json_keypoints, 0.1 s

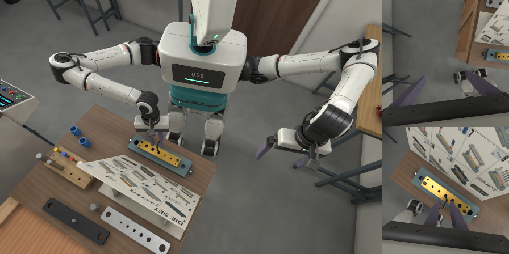R 362 -130 119, 14 5 -99, 19 -98 -2, 30. L 407 330 298, 0 0 -100, 0 -100 0, 128. Base. Camera 678 58 910, -47 -6 -88, -19 98 4
{"right": {"points": [345.7, -135.3, 237.5, 357.5, -105.5, 119.2, 367.1, -154.1, 118.3]}, "left": {"points": [407.2, 330.2, 417.9, 407.2, 256.1, 297.9, 407.2, 404.1, 297.9]}, "base": [0.0, 0.0, 0.000]}

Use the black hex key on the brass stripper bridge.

{"right": {"points": [347.9, -137.5, 230.5, 360.6, -105.0, 113.0, 366.0, -154.2, 110.4]}, "left": {"points": [407.1, 330.0, 418.0, 407.1, 256.0, 298.0, 407.1, 404.0, 298.0]}, "base": [-0.2, 0.0, 0.000]}
